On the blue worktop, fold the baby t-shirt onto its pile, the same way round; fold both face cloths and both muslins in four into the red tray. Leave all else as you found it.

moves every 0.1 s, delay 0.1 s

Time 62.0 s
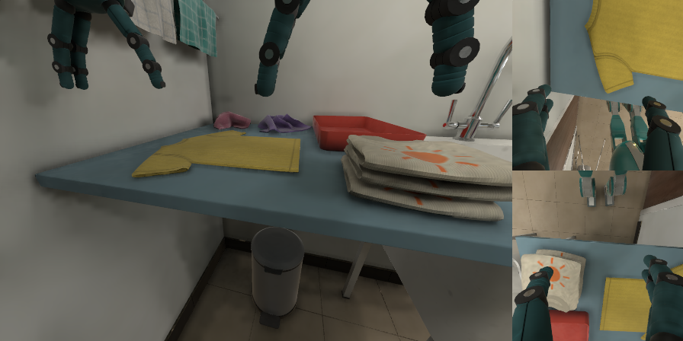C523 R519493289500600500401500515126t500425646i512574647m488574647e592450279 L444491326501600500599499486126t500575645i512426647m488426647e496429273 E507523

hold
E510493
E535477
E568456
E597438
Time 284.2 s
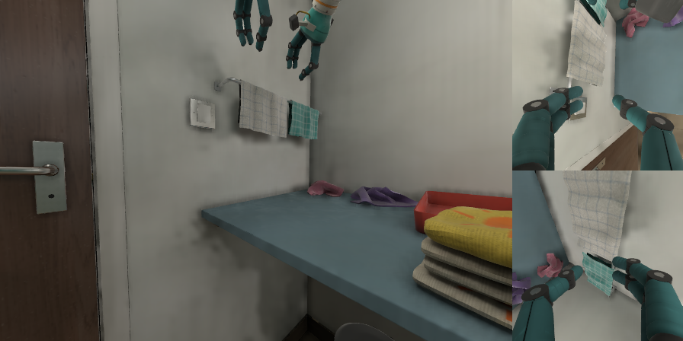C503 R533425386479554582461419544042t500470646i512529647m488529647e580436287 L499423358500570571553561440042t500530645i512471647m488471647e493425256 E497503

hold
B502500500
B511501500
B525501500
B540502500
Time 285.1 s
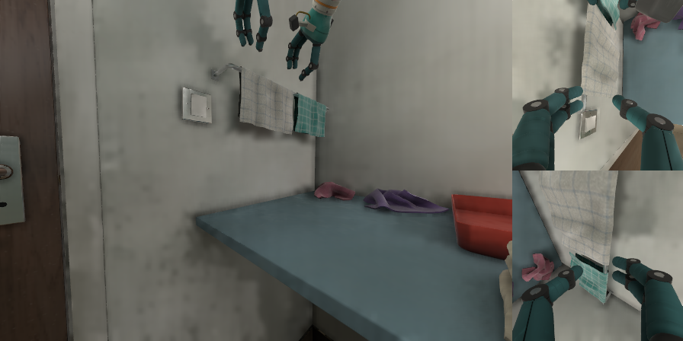C503 R533425386479554581461419544042t500470646i512529647m488529647e580436286 L499424358500571571553560440042t500530645i512471647m488471647e493425255 E497503

B515501500
hold
hold
hold
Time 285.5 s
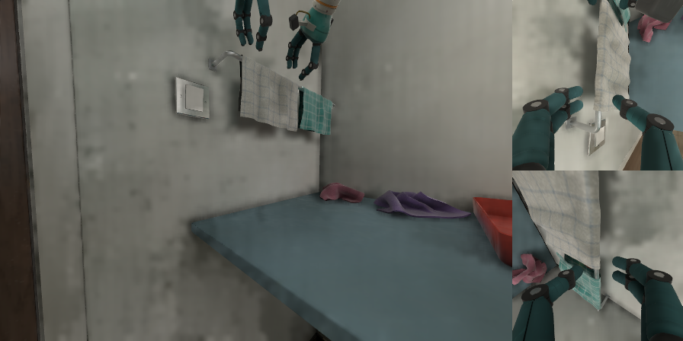C503 R533425386479554582461419544042t500470646i512529647m488529647e580436286 L499424358500571571553560440042t500530645i512471647m488471647e493425255 E497503

hold
hold
hold
hold
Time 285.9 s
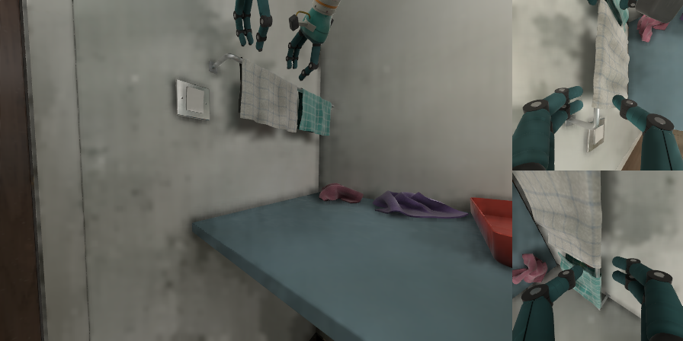C503 R533425386479554582461419544042t500470646i512529647m488529647e580436287 L499424358500570571553560440042t500530645i512471647m488471647e493425255 E497503

hold
hold
R499502503t500503500i500497500m500497500 L500502503t500498500i500503500m500503500
R499504505t500504499 L500504504t500495500i500505500m500505500
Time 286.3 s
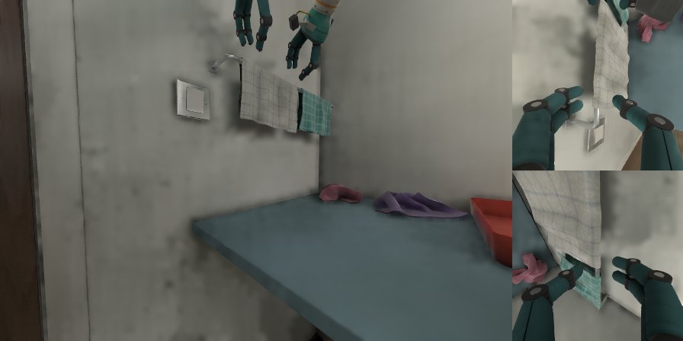C503 R533425386479554582461419544042t500470646i512529647m488529647e580436287 L499423358500570571553561440042t500530645i512471647m488471647e493425256 E497503

R498506507t500513497i500490498m500490498 L499507506
R497507508t500502500i500498500m500498500 L499508507t500492498i500506498m500506498
R496508510t500512497i500490498m500490498 L499509509t500498500i500501500m500501500
R496509510t500497502i500501501m500501501 L500509509
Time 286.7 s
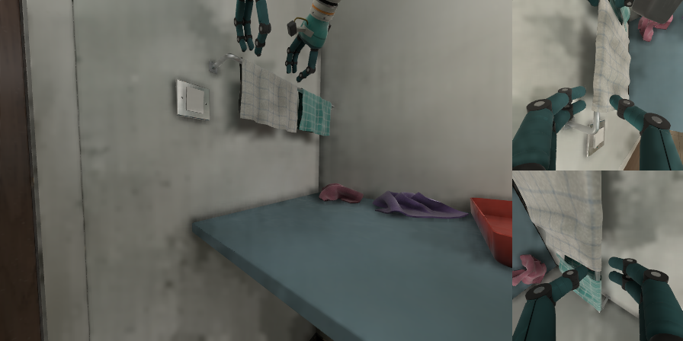C503 R533427389479554582461419544027t500478644i512523646m488523646e578437288 L499426360500570571553560440032t500525645i512476646m488476647e493426257 E497503

R497509510t500497501 L499509509t500502501i500499501
R497508509 L500509508500499501500
R497506507500499500500 L500507506
R498504506 L500505505
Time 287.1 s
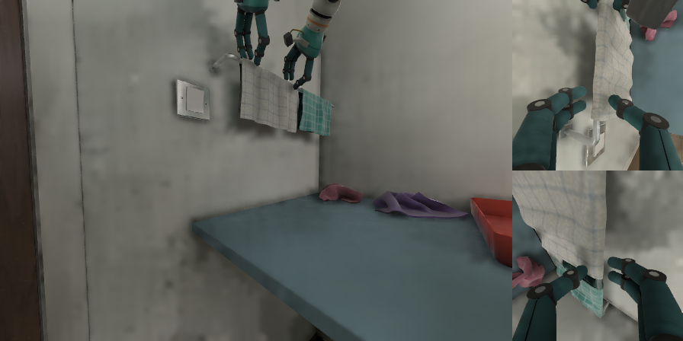C503 R531431393479554582461419544030t500476645i512523647m488523647e574439290 L499430364499570571553561441032t500525645i512476647m488476647e492428260 E497503

R499502503
hold
hold
L500500500
hold
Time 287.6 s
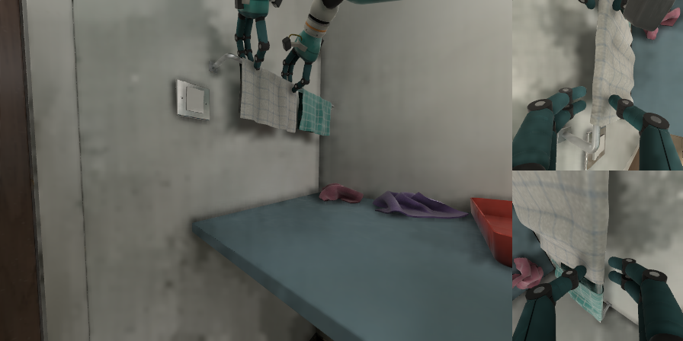C503 R531432394479554581461419544031t500475645i512523647m488523647e573439290 L499431365499570571553561441032t500525645i512476647m488476647e492429261 E497503

Rt500504500i500495500m500495500 Lt500495500i500505500m500506500
hold
Rt500504500i500495500m500495500 Lt500495500i500505500
Rt500504500i500495500m500495500 Lt500495500i500505500m500506500
Rt500504500i500495500m500495500 Lt500495500i500505500m500506500
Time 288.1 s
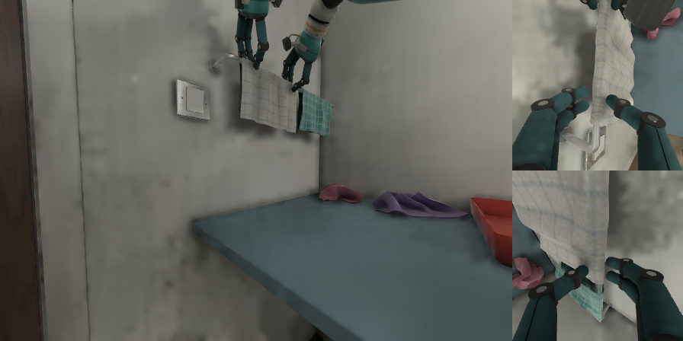C503 R531432394479554581461419544023t500479645i512519647m488519647e573439290 L499431365499570571553561441023t500520645i512480647m488481647e492429261 E497503

Rt500504500i500495500m500495500 Lt500495500i500505500m500506500
Rt500504500i500495500m500495500 Lt500495500i500505500m500506500
Rt500504500i500494500m500495500 Lt500495500i500505500m500506500
Rt500504500i500494499m500494499 Lt500495500i500505500m500506500
